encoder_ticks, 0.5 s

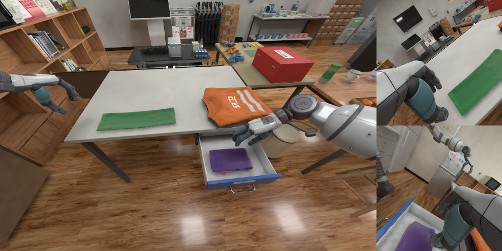R joints 53 76 -36 113 124 -62 -75, 530 -305 849, 0 27 -96, 0 96 27, 56, tips 21 20 153, 30 97 155, 6 96 155. L joints 89 85 -55 114 75 -52 20, 692 457 1012, 13 -3 -99, -97 21 -13, 53, tips 21 -21 154, 30 -95 155, 6 -95 154. Torso joints 401. Base. Head -6 49. Camera 225 -8 1348, 66 -6 -75, -10 -100 0
2646,2917,1642,3337,3460,1345,1191,56,21,20,153,30,97,155,6,96,155,3060,3015,1419,3346,2904,1459,2279,53,21,-21,154,30,-95,155,6,-95,154,401,0,0,2048,1984,2603

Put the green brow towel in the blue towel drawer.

2772,2836,1599,3425,3311,1323,1427,57,21,20,153,30,96,155,6,96,155,3059,3015,1418,3346,2903,1461,2278,53,21,-21,154,30,-95,154,6,-95,154,402,0,0,2048,1984,2604
